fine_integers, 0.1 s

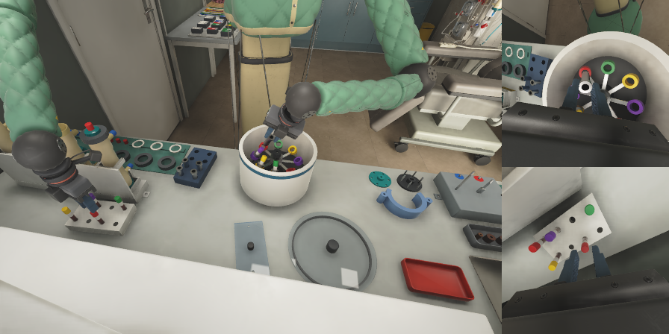R 726 -617 881, 0 0 -100, 51 86 1, 26. L 543 -71 949, -43 -25 -87, 27 88 -38, 23. Base. Camera 1141 -198 1429, -69 7 -72, 9 100 1
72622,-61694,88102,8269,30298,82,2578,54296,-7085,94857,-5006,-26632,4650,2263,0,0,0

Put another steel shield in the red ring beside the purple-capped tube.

72629,-61641,88126,8264,30299,71,2578,54292,-7130,94649,-4998,-26625,4654,0,3,-1,0
